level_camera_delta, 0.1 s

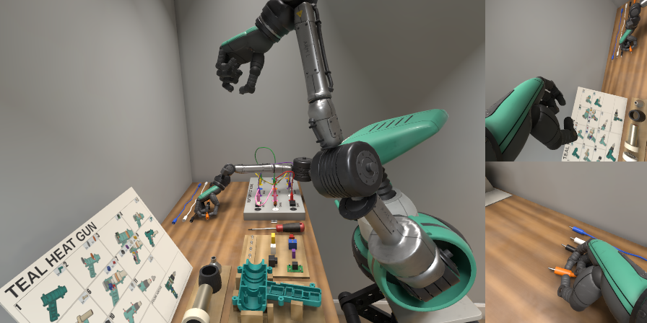R -169 532 1062, 6 87 -49, -99 1 -11, 1, tips 17 35 106, 18 57 108, 7 44 68, -10 40 60, -21 40 54. L -20 28 636, -35 92 -17, 66 12 -74, 13, tips 17 -27 107, 17 -66 107, 6 -44 75, -10 -40 66, -21 -39 59. Base. Camera 536, -1 27 96, 100 5 0

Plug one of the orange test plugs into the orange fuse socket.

R500477499500500500499t501502499i501497499m500500498r500501498l500500499 L501500500500500500499t500500500i500500500m499500500r500500500l500500500 B500500500
